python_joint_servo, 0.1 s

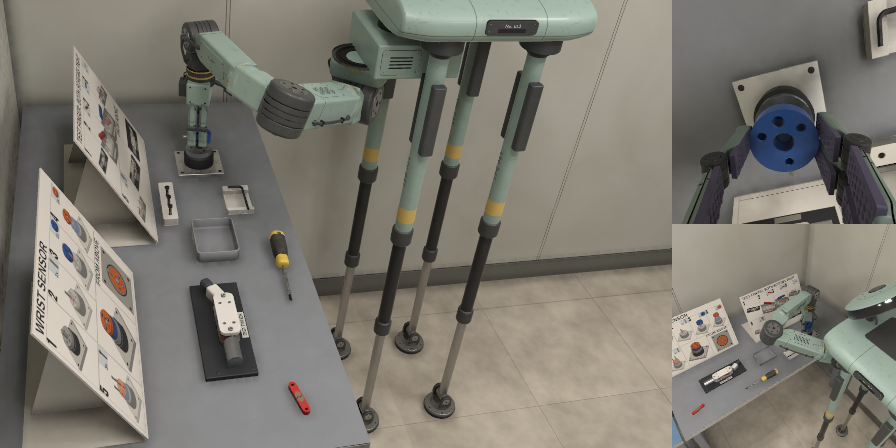R joints -53 108 79 128 69 88 118, 574 -92 94, 0 0 -100, 26 97 0, 56. Torso joints 588. Base. Camera 815 1570 1075, -28 -76 -59, -96 27 11
arm.servo_j([-0.926, 1.878, 1.373, 2.242, 1.210, 1.527, 2.066])
arm.gripper.move(0.056)
torso.move(0.588)
base.move(0.000, 0.000, 0.000)

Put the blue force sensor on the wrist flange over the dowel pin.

arm.servo_j([-0.925, 1.872, 1.385, 2.247, 1.222, 1.520, 2.064])
arm.gripper.move(0.048)
